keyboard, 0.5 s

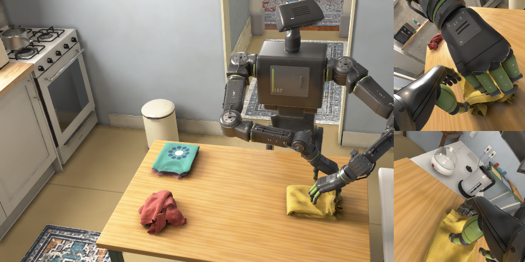R 409 1269 1424, 0 100 0, 96 0 -28, 60, tips 15 9 124, 21 84 125, 4 84 125, -12 84 122, -28 86 110. L 382 1266 1324, -1 100 1, 96 1 -27, 60, tips 15 -9 124, 21 -84 125, 4 -84 125, -13 -84 122, -28 -87 109. Base. Camera 1352, -5 56 82, 100 9 0

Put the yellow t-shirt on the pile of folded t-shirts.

R> d4 f39 s2 L> d3 f38 s1
